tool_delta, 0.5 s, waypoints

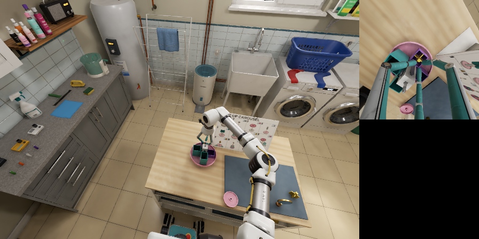R 186 974 568, 2 100 1, 100 -2 7, 17, tips 0 -15 200, 13 8 200, -13 7 200. Base. Camera 1109, 0 78 63, 100 0 0

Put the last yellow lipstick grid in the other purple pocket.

R442586436500500529510t500495500i505502500m496503500
